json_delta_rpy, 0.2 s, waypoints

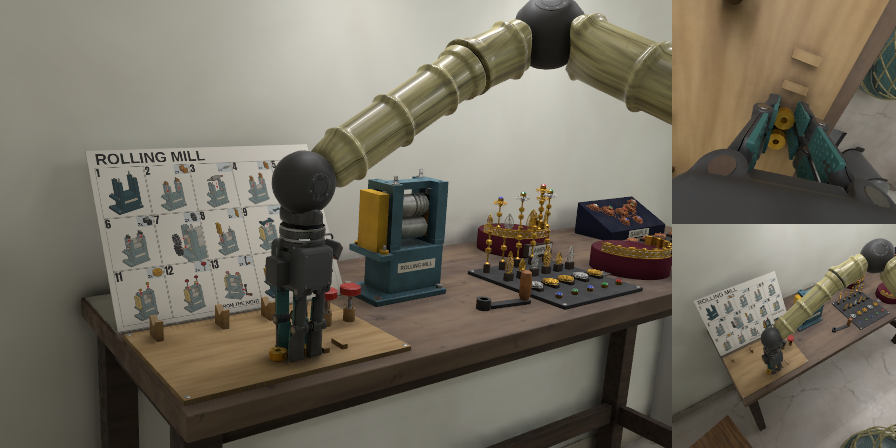R 768 -97 20, 0 0 -100, -86 51 0, 22. Base. Camera 369 740 400, 37 -90 -22, -92 -39 4

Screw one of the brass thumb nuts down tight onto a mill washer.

{"arm": {"position": {"x": 0.2, "y": -0.3, "z": 11.2}, "rotation": {"roll": 0.0, "pitch": 0.0, "yaw": 0.1}, "grip": 0.00}}
